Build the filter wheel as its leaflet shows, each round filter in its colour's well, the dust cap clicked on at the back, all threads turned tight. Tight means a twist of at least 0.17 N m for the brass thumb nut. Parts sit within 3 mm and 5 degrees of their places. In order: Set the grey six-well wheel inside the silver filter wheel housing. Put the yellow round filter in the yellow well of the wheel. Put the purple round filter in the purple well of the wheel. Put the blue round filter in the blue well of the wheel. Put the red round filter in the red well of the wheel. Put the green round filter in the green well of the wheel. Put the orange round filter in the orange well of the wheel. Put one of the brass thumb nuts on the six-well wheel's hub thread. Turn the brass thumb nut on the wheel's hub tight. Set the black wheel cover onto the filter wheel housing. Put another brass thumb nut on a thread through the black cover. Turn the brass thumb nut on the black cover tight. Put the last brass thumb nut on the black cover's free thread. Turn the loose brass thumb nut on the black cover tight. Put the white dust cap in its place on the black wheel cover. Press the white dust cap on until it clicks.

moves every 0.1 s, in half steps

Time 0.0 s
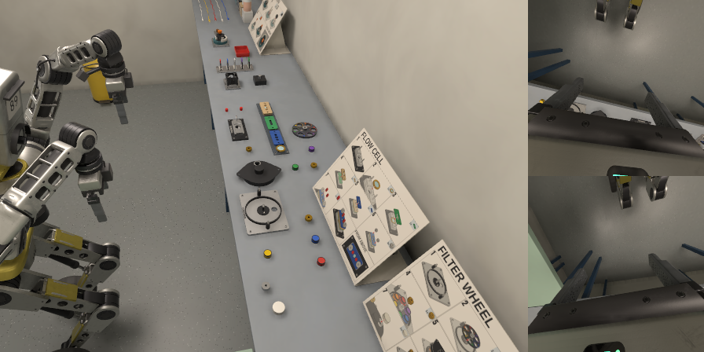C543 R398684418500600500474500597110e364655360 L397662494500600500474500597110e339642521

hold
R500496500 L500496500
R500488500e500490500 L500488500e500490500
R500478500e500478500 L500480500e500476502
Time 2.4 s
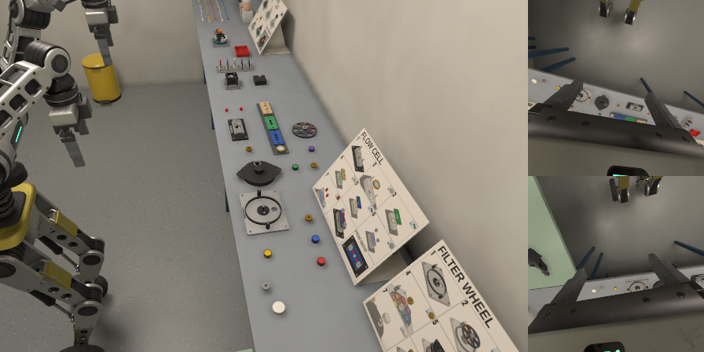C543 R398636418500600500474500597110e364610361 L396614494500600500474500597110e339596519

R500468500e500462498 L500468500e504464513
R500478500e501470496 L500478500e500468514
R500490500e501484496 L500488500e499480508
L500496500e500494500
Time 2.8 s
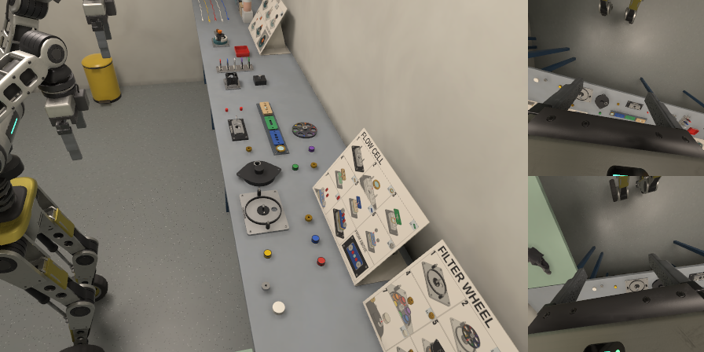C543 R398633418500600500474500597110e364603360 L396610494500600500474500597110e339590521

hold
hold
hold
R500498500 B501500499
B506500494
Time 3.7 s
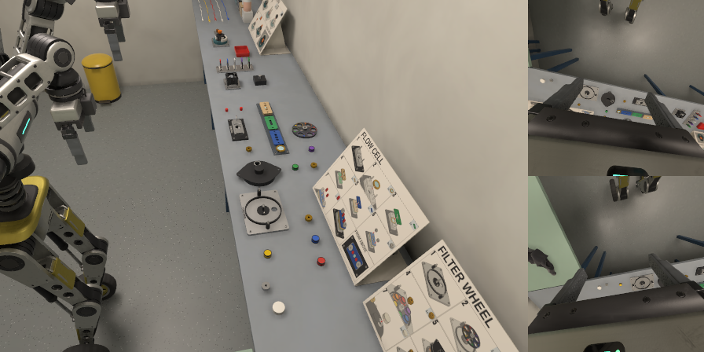C543 R405632413500600500482500598110e367603358 L409610489501600500482500598110e354590520

R502500498 B551498446
B557497439
R500500498 B562496434
L503500496 B565496431
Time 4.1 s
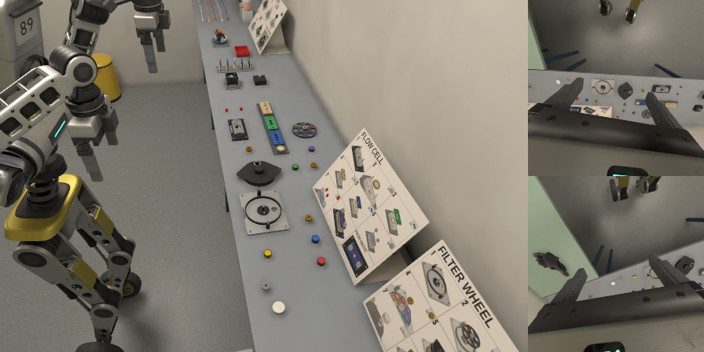C543 R420632400500600500500500600110e373604352 L438610474500600500500500600110e390590514

B566496429
B566495429
B564495431
B561496434
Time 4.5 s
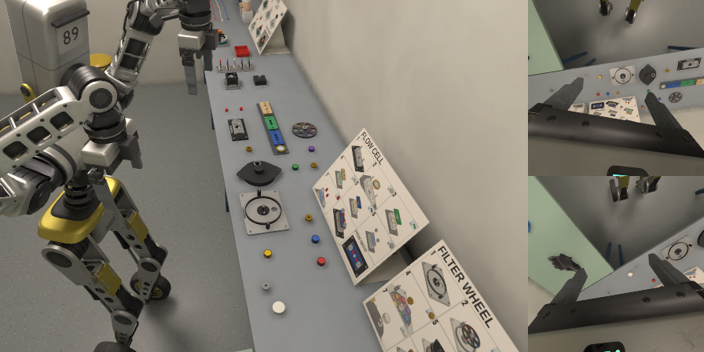C543 R435632380500600500522500598110e378604344 L469610448500600500522500598110e430590498

B557497439
B551497445
B544498453
B536499462
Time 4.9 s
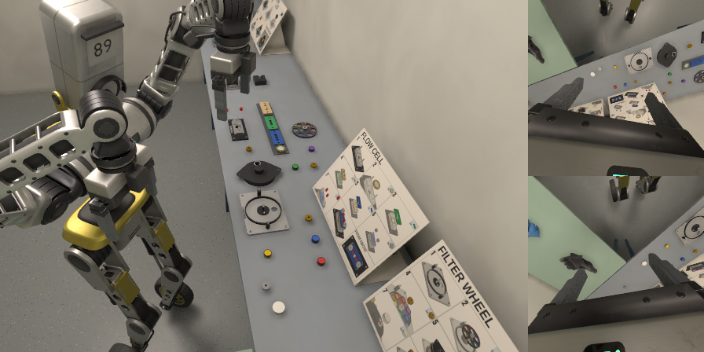C543 R443632362500600500538500592110e380604337 L488610423500600500538500592110e459590480

L497498504 B527499471
B517500482
R498498502 B507500491
R499498504 B500500489
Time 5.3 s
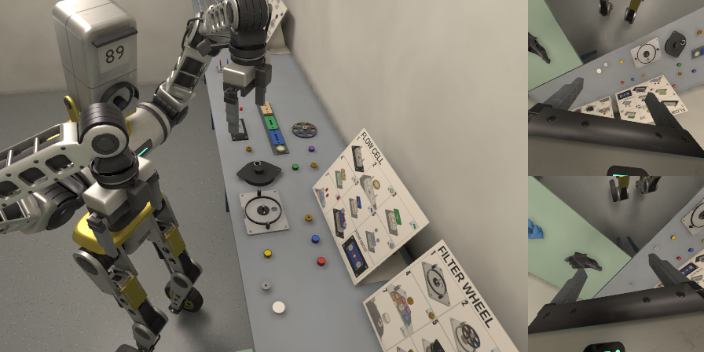C543 R445632356500600500544500590110e381604334 L494610414500600500544500590110e468590472

B499500475
R498500498 B500500461
R499502496 B500500457
B500500466
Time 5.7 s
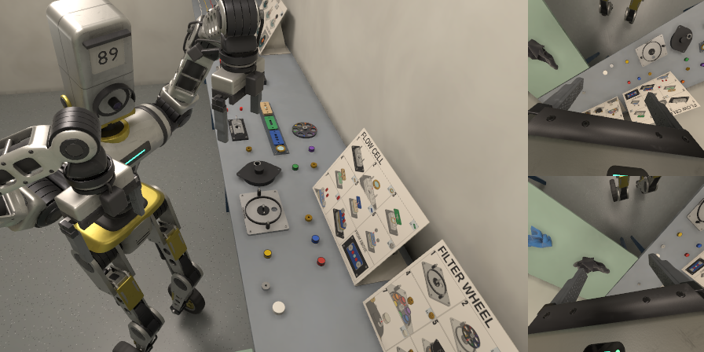C543 R435632351500600500553500585110e370604337 L490610405500600500553500585110e470590465

B501500483
R504498503 L501500504
hold
hold
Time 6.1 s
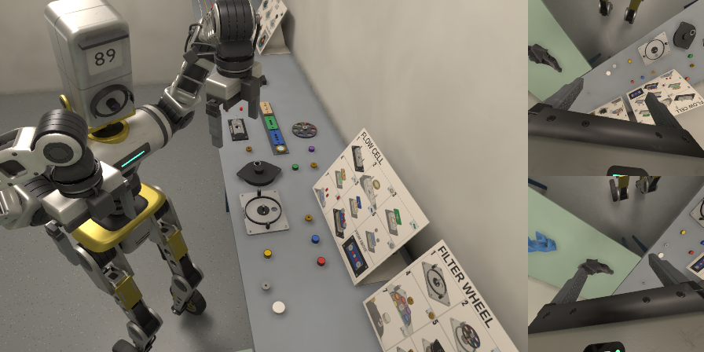C543 R433632351500600500555500583110e367603337 L489610402500600500555500583110e471590463

hold
R498500500
hold
hold
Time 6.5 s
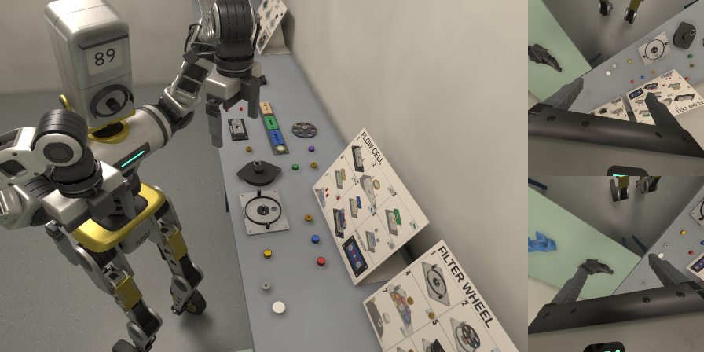C543 R433632351500600500555500583110e367604337 L489610402500600500555500583110e471590463

hold
hold
L502502500
L510506501500500502500
L522512503497500506500
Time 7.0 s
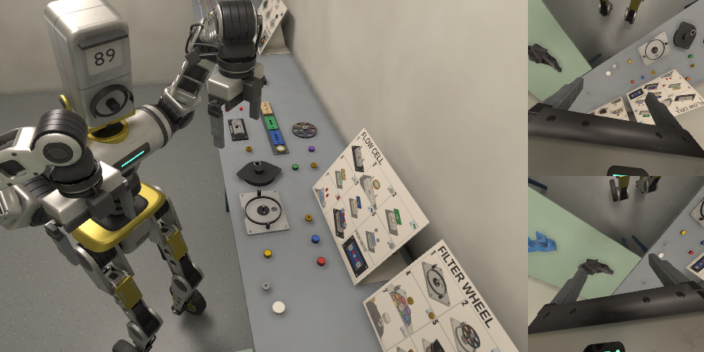C543 R433632351500600500555500583110e367604337 L490611402499600499555501583110e472590463

L532518505495500507500
L543528508494500511500e542520516
L553536512494498513500e554528520
L563544515492496513500e559536527
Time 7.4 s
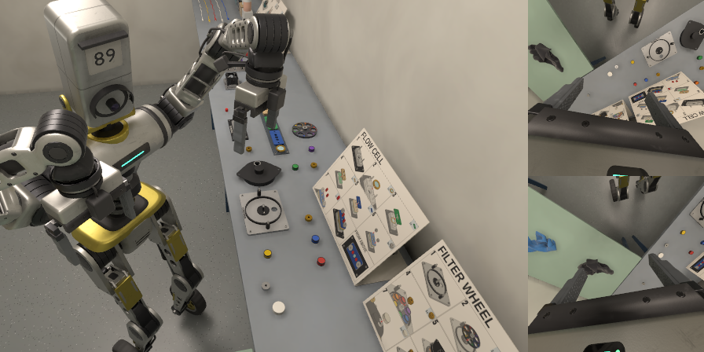C543 R433632351500600500555500583110e367603337 L501618404490599494554510584110e480594467

L570554520490496515500e564540531
L575566525490496517500e567550538
L581576530489494519500e567560542
L584588536487490518500e566570550
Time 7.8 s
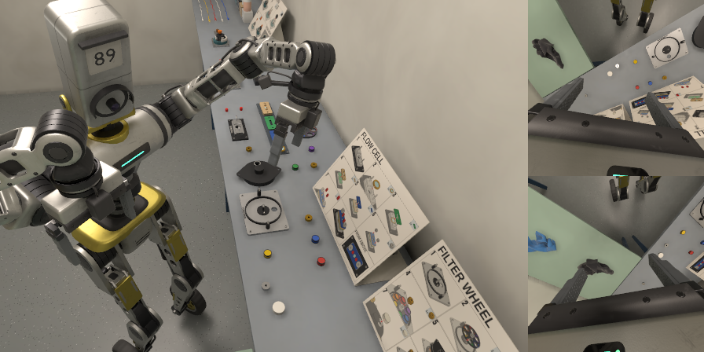C543 R433632351500600500555500583110e367603337 L518633410478596485548524584110e495606475

L584598546488488516500e560576559
L583606556488486514500e555584564
L580616566490482513500e544588571
L576624577490480511500e533590577
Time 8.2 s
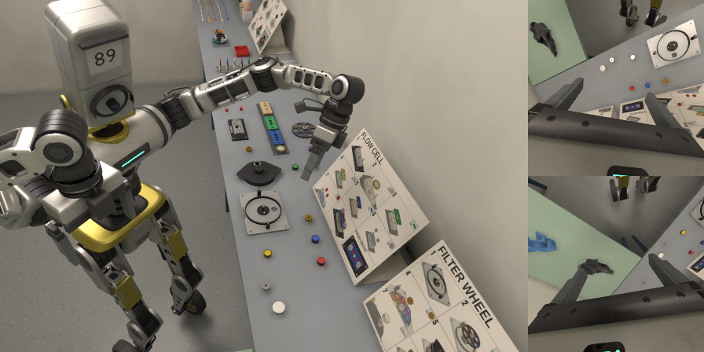C543 R433632351500600500555500583110e367604337 L536658424470592474534536587110e507624489

L568626590493478509500e520590584
L560628603495476507500e506588588
L550628616497474504500e491580592
L539624627502472500500e476574596
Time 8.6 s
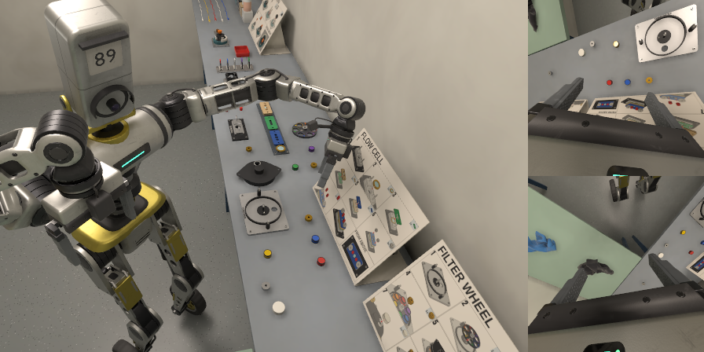C543 R433632351500600500555500583110e367604337 L548687448472589465515540590110e508643509

L527614635504472499500e464560594
L518604644509474495500e457546589
Re502502500 L509594649513476494500e448534581
L499578649517476492500e443520575
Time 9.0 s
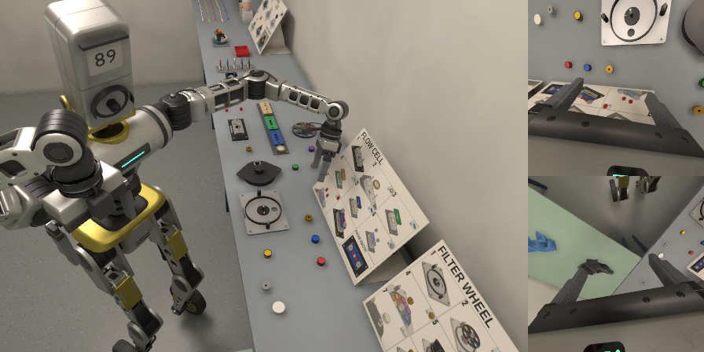C543 R433632351500600500555500583110e367604337 L551709480481593467498533594110e498654529

L491562648520478491500e440508568
L485548645520482491500
L480534639521484491500
L478522628521488491500
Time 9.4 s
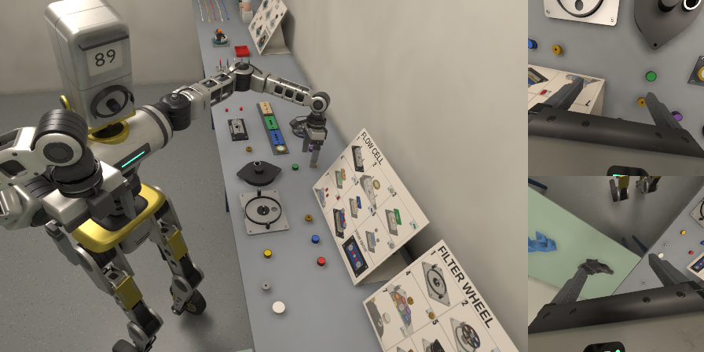C543 R433632351500600500555500583110e367604337 L547719512492598480487518597110e485655543

Re500500498 L478512614521490491500e451480535
L480502600521492493500e456472526
L481496590519494493500
L484494570515496494500
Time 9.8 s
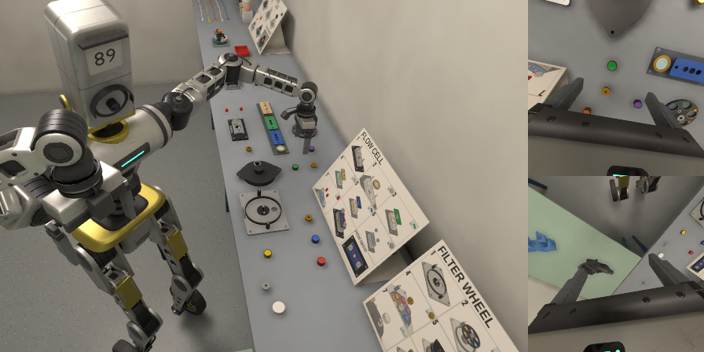C543 R433632351500600500555500583110e367604337 L543719533499600494482505598110e475650549

L486494553512496498500
L491494535508498499500
L495496518504498499500
L497500506
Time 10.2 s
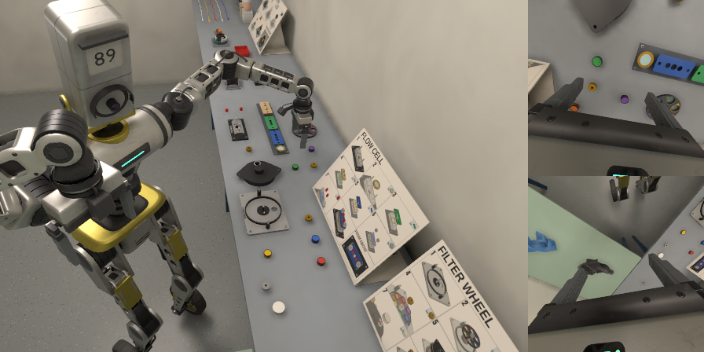C543 R433632351500600500555500583110e367604337 L541718540500600500480500598110e471648551

hold
hold
L500500500500502500500
L501500506500510502500
L502502512499516504500
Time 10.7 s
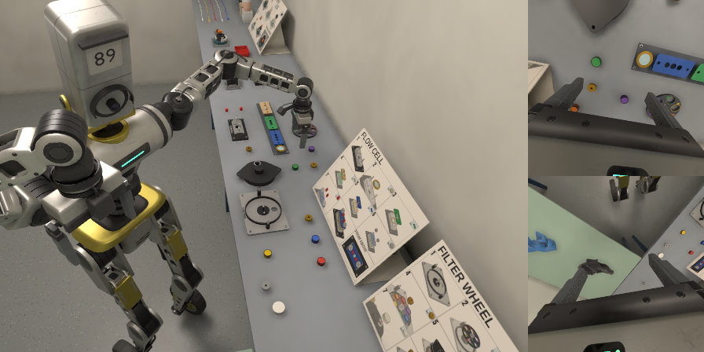C543 R433632351500600500555500583110e367604337 L541718540499600500484500599110e471648551

L504504517499524506500
L505506523501530508460
L507506525501534508460
L504504527501536508460
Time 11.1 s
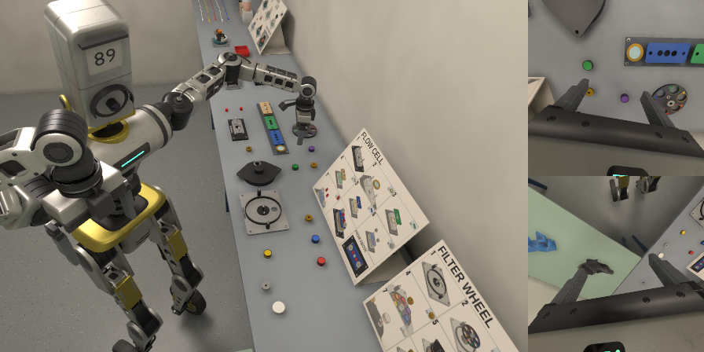C543 R433632351500600500555500583110e367604337 L542719545494600500505500600077e475650549

L504504527501536506460
L506504527501534506468
L506504527503534508500
L506506527503536508500
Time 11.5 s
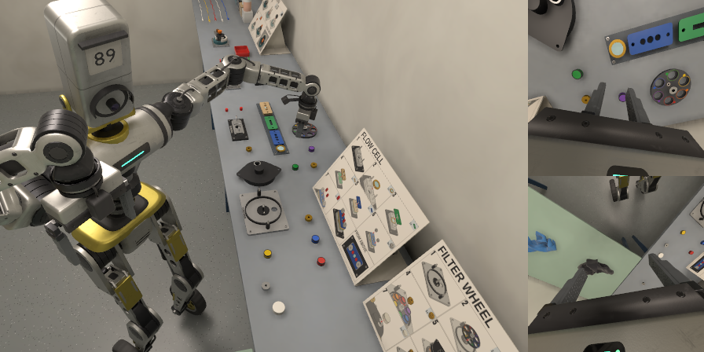C543 R433632351500600500555500583110e367604337 L543720551488599504532500595036e478652547

L506506527503536507500
L506504529505534507500
L506504529505534507500
L506506527505536507500
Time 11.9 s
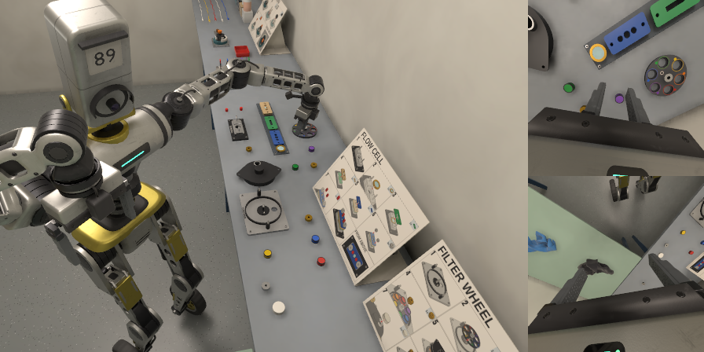C543 R433632351500600500555500583110e367604337 L544721557485598510556500583036e482654545

L506506527505536507500
L508504529505536505500
L508504529505536505500
L508504529507534505500
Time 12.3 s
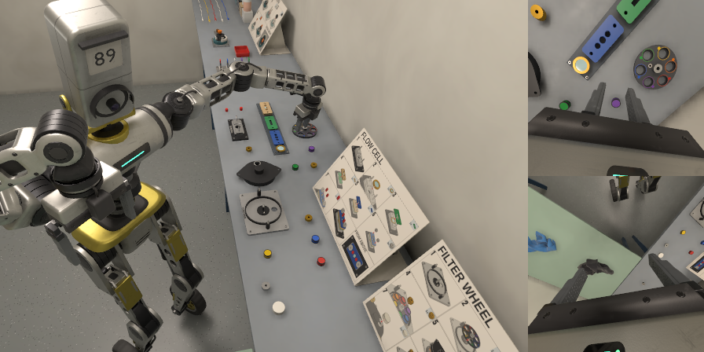C543 R433632351500600500555500583110e367604337 L546722564484597518577501564036e484655543

L508504529508534503500
L508504527508536503500
L508504529508536503500
L510504530508534503500
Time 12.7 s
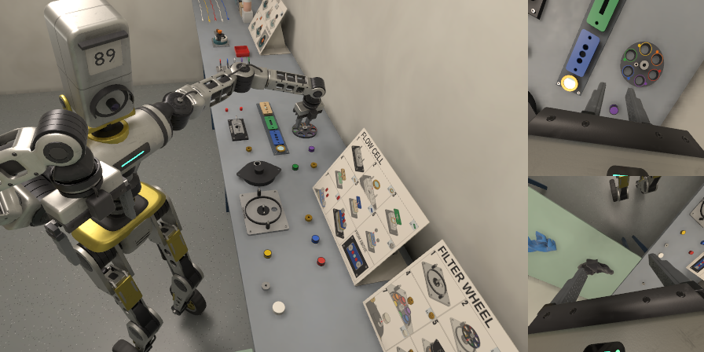C543 R433632351500600500555500583110e367604337 L548723570488595527591500541036e485656543

L510504530508534503500
L510506528508536501500
L510504528508536501500
L510504528508534501500
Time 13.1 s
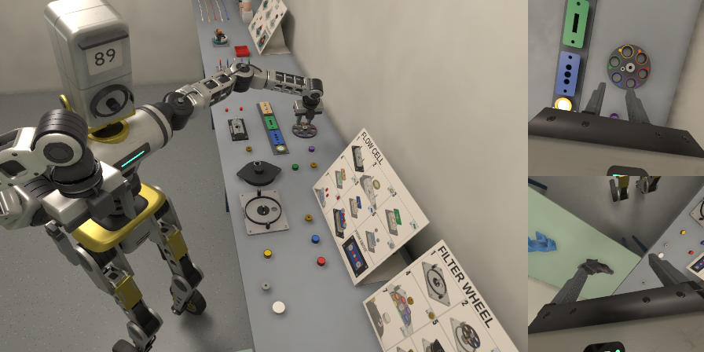C543 R433632351500600500555500583110e367604337 L550724576494593536599500515036e484656543

L510504530508534499500
L510504530508534499500
L510504528508534499500
L510504526508536499500
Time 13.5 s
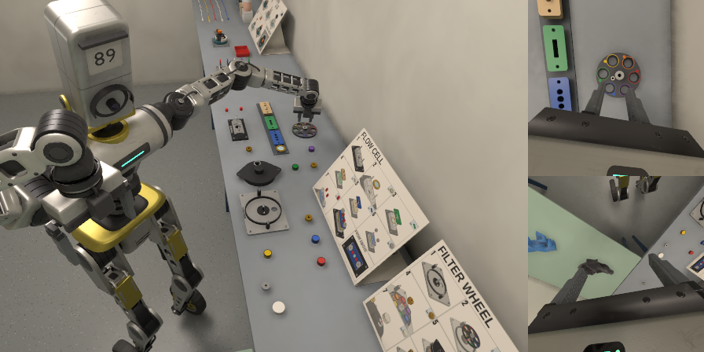C543 R433632351500600500555500583110e367604337 L552725583505591542599500489036e482654545

L512504526508536499500
L512504526508534497500
L510504526508532497500
L511506522507530497500
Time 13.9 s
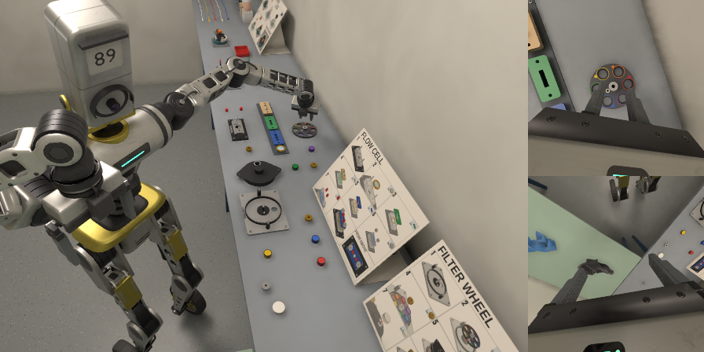C543 R433632351500600500555500583110e367604337 L554726589517588545593500463036e480653547

L508514517505524497500
L504520513502514498500
hold
L502504500500502500500
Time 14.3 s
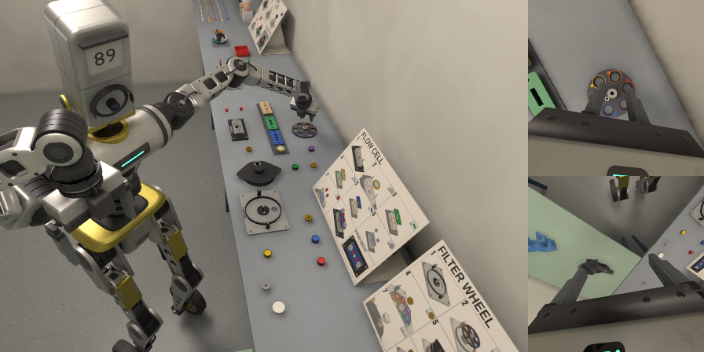C543 R433632351500600500555500583110e367604337 L556729591524587544588500452036e480653547

hold
hold
hold
L496520497
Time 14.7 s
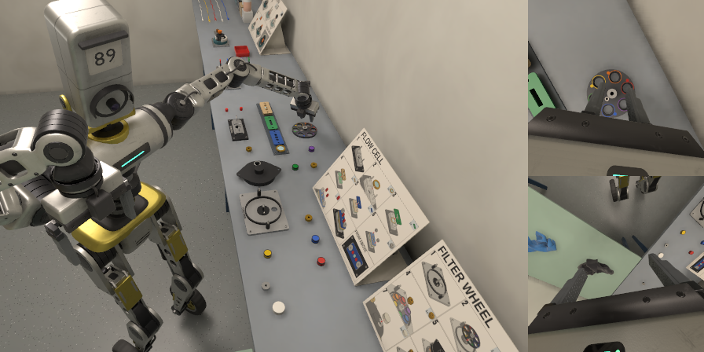C543 R433632351500600500555500583110e367604337 L556730591524587544588500452036e480653547

L492538497
L496542497
L500538498
L500532500
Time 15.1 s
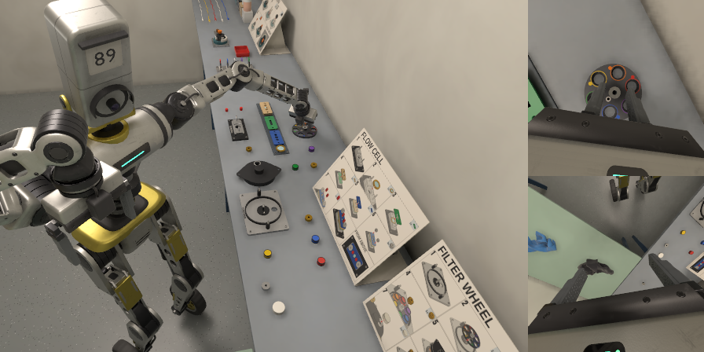C543 R433632351500600500555500583110e367604337 L555739591524587544588500452036e482656545

L500526500
L498514500
hold
hold
hold
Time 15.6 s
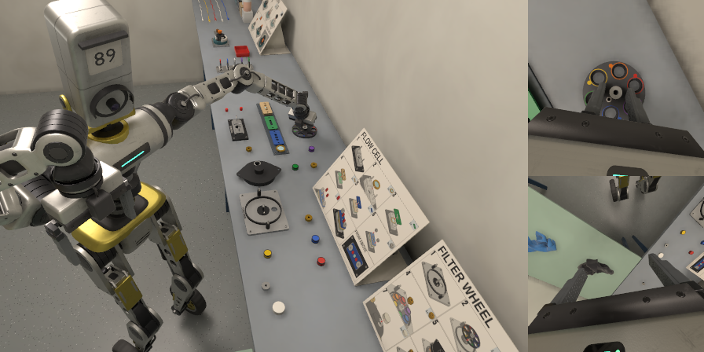C543 R433632351500600500555500583110e367604337 L555741591524587544588500452036e483658544

hold
L500500500500500500464
hold
hold
